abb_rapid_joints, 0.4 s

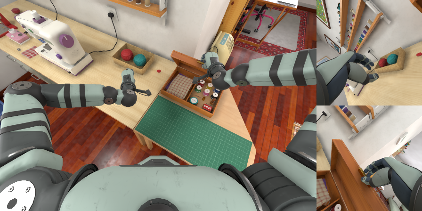R joints 130 36 23 119 6 55 -37, 591 -222 1016, 56 -1 -83, 83 -2 56, 8, tips 14 29 105, 20 52 105, 5 46 105, -9 36 47. L joints 84 40 68 117 7 84 -59, 562 136 945, 57 5 -82, -80 -20 -57, 22, tips 13 -22 104, 20 -57 105, 5 -57 105, -8 -34 56. Torso joints 758. Base. Head 0 62. Camera 119 -1 1472, 47 0 -89, 0 -100 0
T_ROB_R: MoveAbsJ [129.7,36.4,23.0,118.9,6.0,54.5,-36.8], vmax, fine, tool0;
T_ROB_R: g_MoveTo 8.0;
T_ROB_R: Set_thumb [13.7,28.8,104.6];
T_ROB_R: Set_index [19.9,52.4,105.5];
T_ROB_R: Set_middle [4.9,46.4,105.1];
T_ROB_R: Set_ring [-8.5,35.7,46.8];
T_ROB_L: MoveAbsJ [83.9,39.8,68.1,116.6,6.7,84.4,-58.9], vmax, fine, tool0;
T_ROB_L: g_MoveTo 21.8;
T_ROB_L: Set_thumb [12.5,-22.2,104.3];
T_ROB_L: Set_index [20.1,-56.7,105.0];
T_ROB_L: Set_middle [5.0,-56.6,105.5];
T_ROB_L: Set_ring [-8.3,-33.7,55.7];
Set_torso [758.1];
Set_base [0.0,0.0,0.0];
Set_head [-0.1,62.1];

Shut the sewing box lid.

T_ROB_R: MoveAbsJ [125.4,30.9,15.0,122.5,-15.7,66.0,-47.2], vmax, fine, tool0;
T_ROB_R: g_MoveTo 28.1;
T_ROB_R: Set_thumb [12.6,18.0,104.3];
T_ROB_R: Set_index [19.9,62.0,105.5];
T_ROB_R: Set_middle [4.9,59.9,105.0];
T_ROB_R: Set_ring [-8.5,34.2,51.3];
T_ROB_L: MoveAbsJ [83.8,39.8,68.2,116.6,6.8,84.4,-58.9], vmax, fine, tool0;
T_ROB_L: g_MoveTo 22.0;
T_ROB_L: Set_thumb [12.8,-22.6,104.5];
T_ROB_L: Set_index [20.0,-56.0,105.3];
T_ROB_L: Set_middle [5.0,-56.8,105.5];
T_ROB_L: Set_ring [-8.3,-34.2,56.0];
